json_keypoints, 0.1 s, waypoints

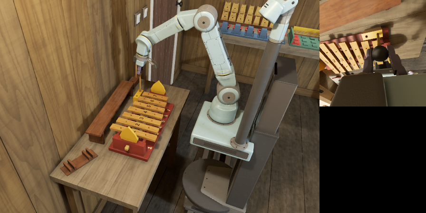R 556 48 245, 18 1 -98, 3 -100 0, 30. Base. Camera 48 1176 979, 25 -74 -62, -93 -35 5
{"arm": {"points": [534.1, 46.8, 362.6, 554.9, 73.0, 244.6, 556.6, 22.8, 244.5]}, "base": [0.0, 0.0, 0.000]}

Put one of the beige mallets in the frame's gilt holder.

{"arm": {"points": [535.2, 47.2, 345.8, 555.0, 69.2, 227.5, 556.4, 26.7, 227.5]}, "base": [0.0, -0.4, 0.000]}
